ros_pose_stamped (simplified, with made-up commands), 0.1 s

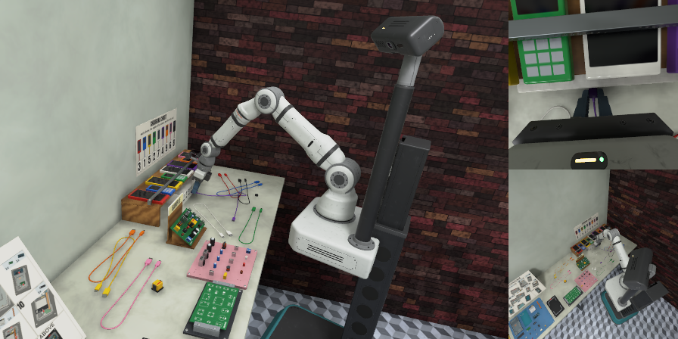R 711 26 836, 26 8 -96, 32 -95 0, 15. Base. Camera -156 1207 1549, 40 -84 -37, -87 -47 12
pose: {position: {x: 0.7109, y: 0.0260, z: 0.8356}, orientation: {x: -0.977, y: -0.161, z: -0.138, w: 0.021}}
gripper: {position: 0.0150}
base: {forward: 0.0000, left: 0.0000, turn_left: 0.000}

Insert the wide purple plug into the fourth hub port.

pose: {position: {x: 0.7202, y: 0.0291, z: 0.8362}, orientation: {x: -0.984, y: -0.162, z: -0.077, w: 0.013}}
gripper: {position: 0.0000}
